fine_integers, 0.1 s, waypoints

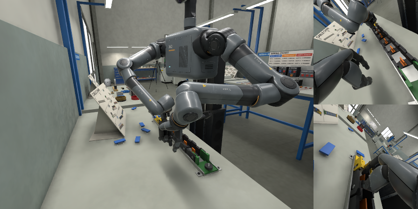R 173 -80 42, -20 -18 -96, -43 -87 26, 8, tips 17 29 124, 25 62 125, 6 45 68, -13 41 61. L 348 255 86, 0 -4 -100, 0 100 -4, 12, tips 17 -26 123, 25 -66 125, 6 -44 75, -13 -40 67. Base. Camera 657 702 410, -47 -84 -27, -87 49 -3
17275,-8044,4154,28239,-6743,-2277,800,1722,2858,12375,2481,6165,12543,560,4451,6816,-1332,4124,6076,34814,25458,8622,65,31358,-677,1201,1710,-2629,12312,2522,-6589,12488,560,-4371,7473,-1312,-4043,6673,0,0,0

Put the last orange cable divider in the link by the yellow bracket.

17376,-8757,3860,30060,-6874,-2870,0,1826,3356,12273,2428,5575,12349,560,4456,6675,-1334,4122,6084,34813,25469,8620,69,31353,-611,1226,1722,-2639,12313,2498,-6575,12489,560,-4330,7454,-1326,-3992,6611,9,-2,-5
